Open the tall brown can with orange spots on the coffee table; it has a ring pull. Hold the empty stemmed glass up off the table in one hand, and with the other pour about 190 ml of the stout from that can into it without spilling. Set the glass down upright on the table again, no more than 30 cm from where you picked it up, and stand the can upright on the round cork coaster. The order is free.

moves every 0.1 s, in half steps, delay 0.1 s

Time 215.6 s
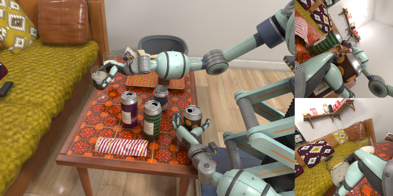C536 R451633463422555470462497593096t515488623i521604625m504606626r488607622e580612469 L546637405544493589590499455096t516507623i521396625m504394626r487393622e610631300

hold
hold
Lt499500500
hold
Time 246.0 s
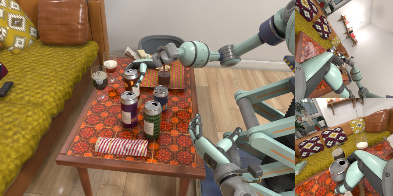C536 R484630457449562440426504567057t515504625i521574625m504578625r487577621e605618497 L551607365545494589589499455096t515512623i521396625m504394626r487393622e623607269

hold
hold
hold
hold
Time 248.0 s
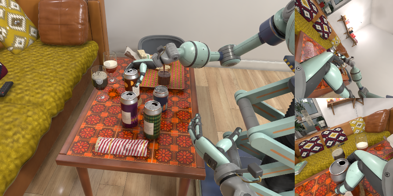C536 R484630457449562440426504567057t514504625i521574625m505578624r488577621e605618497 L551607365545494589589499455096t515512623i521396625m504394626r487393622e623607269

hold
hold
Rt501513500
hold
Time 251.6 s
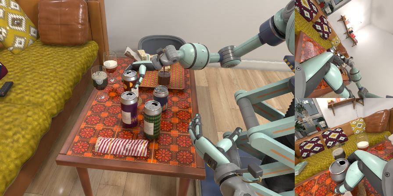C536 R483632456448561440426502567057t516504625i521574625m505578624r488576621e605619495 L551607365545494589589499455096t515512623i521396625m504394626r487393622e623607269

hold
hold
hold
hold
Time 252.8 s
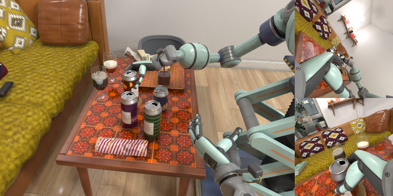C536 R483632456448561440426502567057t516504625i521574625m505578624r488576621e605619495 L551607365545494589589499455096t515512623i521396625m504394626r487393622e623607269

hold
hold
hold
R502498501t499511500i500493499m500497499
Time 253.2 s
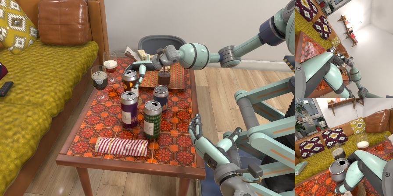C536 R483632456448561440426502567057t516504625i521574625m505578624r488576621e605619495 L551607365545494589589499455096t515512623i521396625m504394626r487393622e623607269

Rt500504501i500497500m500499500r500499500
Rt500499500i500501500m500501500r500501500
hold
Ri500501500m500501500r500501500
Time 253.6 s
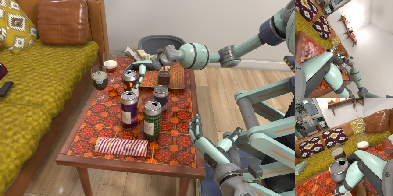C536 R483632456448561440426502567061t516501625i521576626m505579625r488577622e605619495 L551607365545494589589500455096t515512623i521396625m504394626r487393622e623607269

Rt500500501i500501500m500501500r500502500
Rt500498500i500503500m500503500r500503500
Rt500493500i500508500m500508500r500508500
Rt500489498i500514500m500515501r500514500
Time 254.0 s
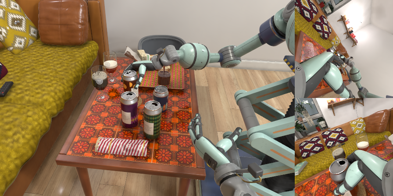C536 R483632456448561440426502567068t516498625i521579626m504582625r487581622e605619495 L552607364545494589589500455096t515512623i521396625m504394626r487393622e623607269

Rt500486497i500518500m500517501r500519500
Rt500489496i500515500m500516500
Rt499496499i500514499m500513500r500511500
Rt499502500i500509498r500507500
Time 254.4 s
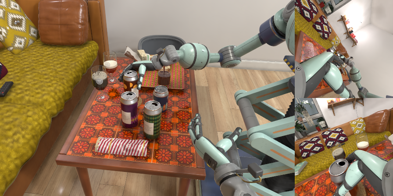C536 R483632456448561440426502567096t516484622i521598626m504601625r487599622e605619495 L551607364545494589589499455096t515512623i521396625m504394626r487393622e623607269

Rr500506500
Rt500502501
Rt501501501r500502500
Rt501501501
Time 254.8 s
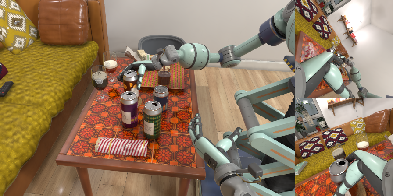C536 R483632456448561440426502567096t515487623i521605624m504606626r487606622e605619495 L552607364545494589589500455096t515512623i521396625m504394626r487393622e623607269

hold
hold
hold
hold
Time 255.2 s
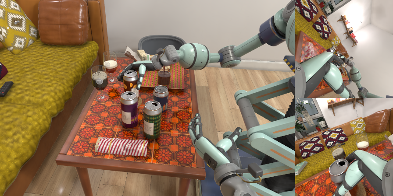C536 R483632456448561440426502567096t516488623i521606624m504606626r487607622e605619495 L551607365545494589589500455096t515512623i521396625m504394626r487393622e623607269

hold
R507492505
R512484508
R519474517
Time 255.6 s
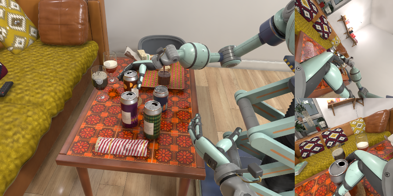C536 R484631457448561440426502567096t516488623i521606624m504606626r487607622e605619496 L551607364545494589589499455096t515512623i521396625m504394626r487393622e623607269

R524464523
R528450529
R528436529
R528422529
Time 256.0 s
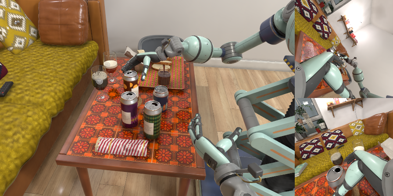C536 R489622462448561440426502567096t516488623i521606624m504607626r487607622e608616501 L551607365545494589589499455096t515512623i521396625m504394626r487393622e623607269

R526412528e490462535
R526406528e488456536
R528404529
R530408529
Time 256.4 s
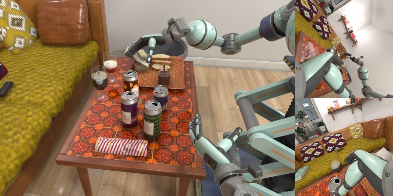C536 R495601469448561440426502567096t516488623i521606624m504607626r487607622e609606512 L551607365545494589589500455096t515512623i521396625m504394626r487393622e623607269

R528418529
R521438524
R516460516
R510480508
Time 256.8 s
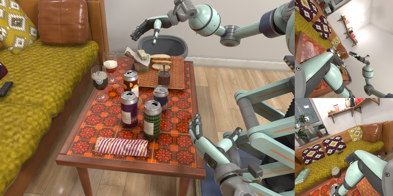C536 R499588474448561440426502567096t516488623i521606624m504607626r487607622e609601516 L552607364545494589589500455096t515512623i521396625m504394626r487393622e623607269

hold
hold
hold
hold
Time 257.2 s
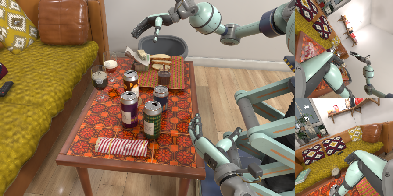C536 R500587474448561440425502567096t516488623i521606624m504607626r487607622e609599517 L551607365545494589589499455096t515512623i521396625m504394626r487393622e623607269

hold
R502500501
hold
hold
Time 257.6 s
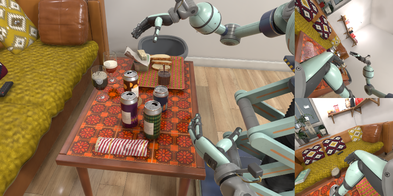C536 R499587475448561440425502567096t516488623i521606624m504607626r487607622e609599517 L551607365545494589589499455096t515512623i521396625m504394626r487393622e623607269

hold
hold
hold
hold
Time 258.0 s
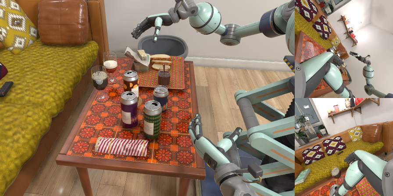C536 R499587475448561440425502567096t516488623i521606624m504607626r487607622e609599517 L551607364545494589589499455096t515512623i521396625m504394626r487393622e623607269

hold
hold
hold
hold
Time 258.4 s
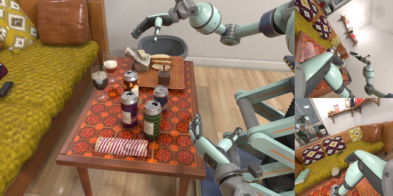C536 R499587475448561440425502567096t516488623i521606624m504607626r487607622e609599517 L551607364545494589589499455096t515512623i521396625m504394626r487393622e623607269

hold
hold
hold
hold
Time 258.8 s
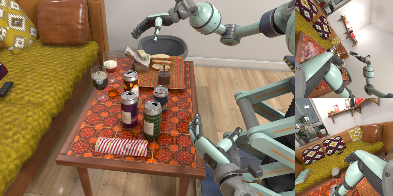C536 R499587475448561440425502567096t516488623i521606624m504607626r487607622e609599517 L551607365545494589589499455096t515512623i521396625m504394626r487393622e623607269

hold
hold
hold
hold
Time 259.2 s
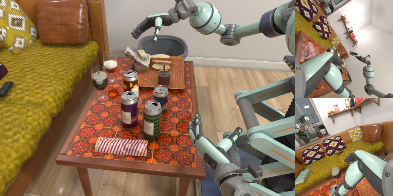C536 R499587475448561440425502567096t516488623i521606624m504607626r487607622e609599517 L551607365545494589589499455096t515512623i521396625m504394626r487393622e623607269

hold
hold
hold
hold
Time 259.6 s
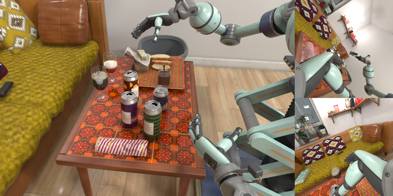C536 R499587475448561440425502567096t516488623i521606624m504607626r487607622e609599517 L551607365545494589589500455096t515512623i521396625m504394626r487393622e623607269

hold
hold
hold
hold
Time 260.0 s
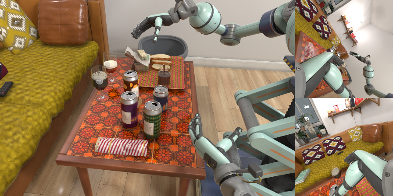C536 R499587475448561440425502567096t516488623i521606624m504607626r487607622e609599517 L551607365545494589589499455096t515512623i521396625m504394626r487393622e623607269

hold
hold
hold
hold
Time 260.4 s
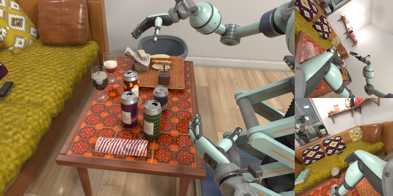C536 R499587475448561440425502567096t516488623i521606624m504607626r487607622e609599517 L551607365545494589589499455096t515512623i521396625m504394626r487393622e623607269

hold
hold
hold
hold
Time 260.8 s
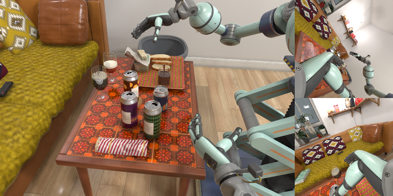C536 R499587475448561440425502567096t516488623i521606624m504607626r487607622e609599517 L551607365545494589589500455096t515512623i521396625m504394626r487393622e623607269

hold
hold
hold
hold
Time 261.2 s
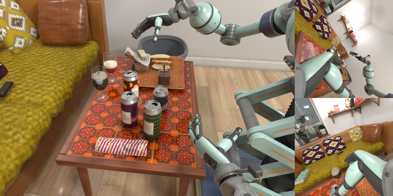C536 R499587475448561440425502567096t516488623i521606624m504607626r487607622e609599517 L551607365545494589589499455096t515512623i521396625m504394626r487393622e623607269

hold
hold
hold
hold
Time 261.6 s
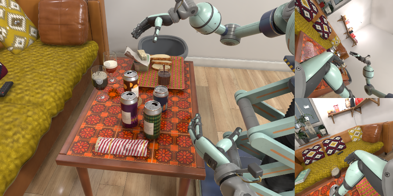C536 R499587475448561440425502567096t516488623i521606624m504607626r487607622e609599517 L551607365545494589589499455096t515512623i521396625m504394626r487393622e623607269

hold
hold
hold
hold
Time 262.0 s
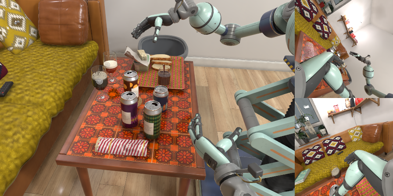C536 R499587475448561440425502567096t516488623i521606624m504607626r487607622e609599517 L551607365545494589589499455096t515512623i521396625m504394626r487393622e623607269

hold
hold
hold
hold
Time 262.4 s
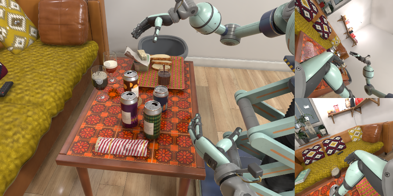C536 R499587475448561440425502567096t516488623i521606624m504607626r487607622e609599517 L551607365545494589589499455096t515512623i521396625m504394626r487393622e623607269

hold
hold
hold
hold
